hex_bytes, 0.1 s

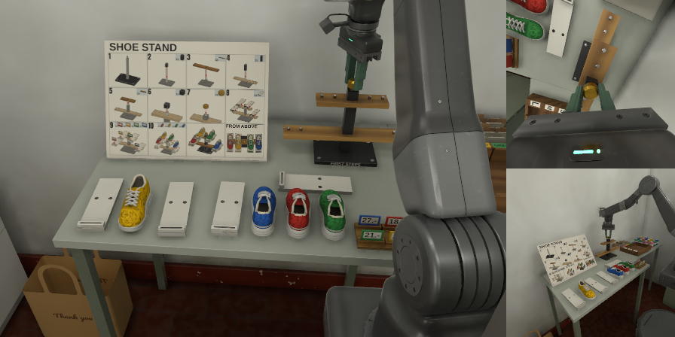R 242 476 992, 0 100 0, -36 0 93, 29. Base. Camera 687, 0 60 80, 100 0 0

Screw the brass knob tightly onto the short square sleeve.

8008008008007FFA9BD38800800800
